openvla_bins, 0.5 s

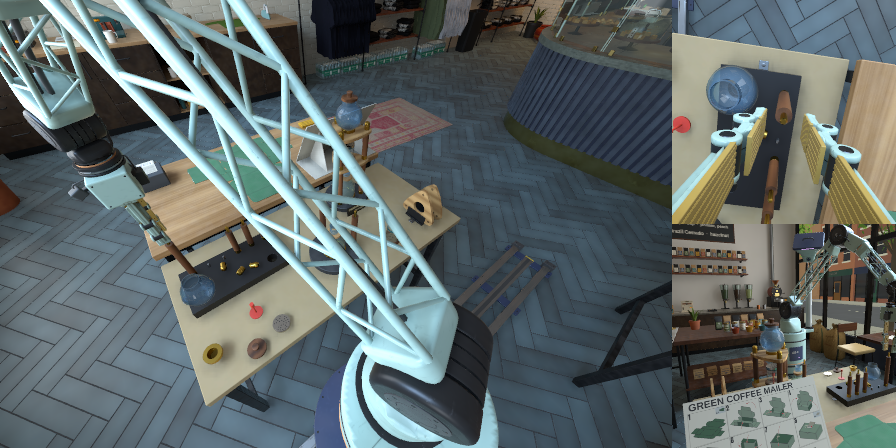R -534 25 749, 0 66 75, -61 -59 53, 44. Base. Camera 1581, 0 -66 -75

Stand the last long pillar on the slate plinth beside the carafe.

128 160 164 128 128 128 64 128 128 128
